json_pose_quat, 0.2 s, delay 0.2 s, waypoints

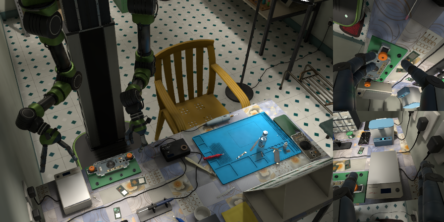R 450 -337 157, 82 0 -58, 0 -100 0, 125, tips 0 -72 147, 12 71 150, -12 70 150. L 461 9 107, 16 -23 -96, 94 34 7, 49, tips 0 34 145, 12 -33 146, -12 -32 146. Base. Camera 1450 -313 1398, -63 31 -72, 42 91 1
{"right": {"position": [0.450, -0.337, 0.157], "rotation": [0.001, 0.888, -0.001, 0.460], "gripper": 0.125, "thumb": [0.000, -0.072, 0.147], "index": [0.012, 0.071, 0.150], "middle": [-0.012, 0.070, 0.150]}, "left": {"position": [0.461, 0.009, 0.107], "rotation": [0.132, 0.572, 0.808, -0.051], "gripper": 0.049, "thumb": [0.000, 0.034, 0.145], "index": [0.012, -0.033, 0.146], "middle": [-0.012, -0.032, 0.146]}, "base": [0.000, 0.000, 0.000]}

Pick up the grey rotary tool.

{"right": {"position": [0.454, -0.306, 0.167], "rotation": [-0.029, 0.894, 0.061, 0.443], "gripper": 0.126, "thumb": [0.000, -0.077, 0.145], "index": [0.012, 0.075, 0.147], "middle": [-0.012, 0.078, 0.146]}, "left": {"position": [0.464, 0.085, 0.137], "rotation": [0.348, 0.190, 0.898, -0.189], "thumb": [0.000, 0.033, 0.145], "middle": [-0.012, -0.033, 0.146]}}
